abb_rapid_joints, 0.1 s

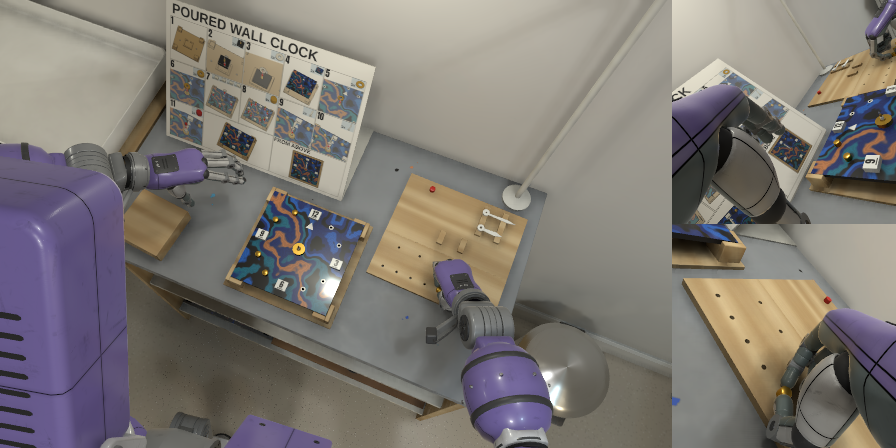R joints 50 72 -50 95 76 -28 -8, 488 -357 5, 6 3 -100, 91 40 7, 2, tips 17 34 107, 19 57 109, 6 43 74, -10 40 66. L joints 107 60 -104 111 86 -14 -8, 512 100 139, 21 -31 -93, -53 76 -37, 96, tips 15 9 124, 21 -102 125, 4 -102 125, -12 -103 122. Torso joints 439. Base. Camera 152 -238 1033, 37 11 -92, 28 -96 0
T_ROB_R: MoveAbsJ [49.8,72.3,-49.6,95.2,76.1,-28.2,-7.8], vmax, fine, tool0;
T_ROB_R: g_MoveTo 1.5;
T_ROB_R: Set_thumb [17.3,33.6,106.6];
T_ROB_R: Set_index [18.8,57.1,108.8];
T_ROB_R: Set_middle [6.3,43.2,73.7];
T_ROB_R: Set_ring [-9.6,40.1,65.5];
T_ROB_L: MoveAbsJ [107.4,60.1,-103.6,111.0,86.0,-13.7,-8.2], vmax, fine, tool0;
T_ROB_L: g_MoveTo 96.0;
T_ROB_L: Set_thumb [15.2,8.7,124.0];
T_ROB_L: Set_index [21.4,-102.3,125.4];
T_ROB_L: Set_middle [4.1,-102.2,125.5];
T_ROB_L: Set_ring [-12.5,-102.9,121.6];
Set_torso [438.9];
Set_base [0.0,0.0,0.0];

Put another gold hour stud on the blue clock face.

T_ROB_R: MoveAbsJ [49.8,72.3,-49.5,95.3,76.1,-28.2,-7.8], vmax, fine, tool0;
T_ROB_R: g_MoveTo 0.0;
T_ROB_R: Set_thumb [17.3,34.5,105.5];
T_ROB_R: Set_index [18.7,56.1,107.0];
T_ROB_R: Set_middle [6.3,43.2,71.7];
T_ROB_R: Set_ring [-9.6,40.1,63.5];
T_ROB_L: Set_thumb [15.2,8.4,124.4];
T_ROB_L: Set_index [21.4,-102.2,125.6];
T_ROB_L: Set_middle [4.1,-101.9,125.5];
T_ROB_L: Set_ring [-12.5,-102.6,121.6];
Set_base [-0.1,-0.1,0.0];
